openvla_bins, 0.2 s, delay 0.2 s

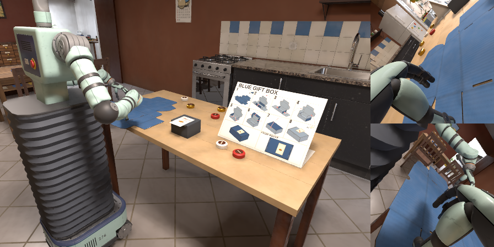R -355 -38 1299, -16 79 59, -56 -56 61, 39, tips 13 4 98, 13 75 101, 6 36 62. L -446 -187 1614, 25 90 37, -95 15 27, 63, tips 13 -2 105, 18 -78 105, 3 -77 105. Base. Camera 545, 1 -91 -41

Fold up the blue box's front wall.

107 126 136 132 152 140 97 128 127 127 128 128 126 127 128 128 136 138 102 131 136 146 221 128 128 128 128 128 128 128 128 128 128 128 128
